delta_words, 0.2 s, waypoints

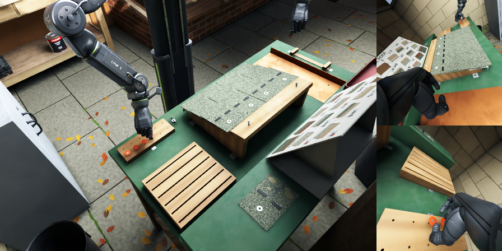R -203 750 604, 0 100 0, 19 0 -98, 15, tips 14 20 90, 14 59 91, 5 37 62, -8 34 55, -18 33 50. L 405 605 1013, 0 100 0, 33 0 95, 7, tips 15 -25 91, 15 -54 92, 5 -37 62, -8 -33 55, -18 -32 50. Base. Camera 1625, -6 76 65, 100 8 0

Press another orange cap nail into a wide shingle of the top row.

R down 11 close 1t500500500i500500500m500500500r500500500l500500500 L right 0 open 1t500501500i500500500m500500500r500500500l500500500 B500500500
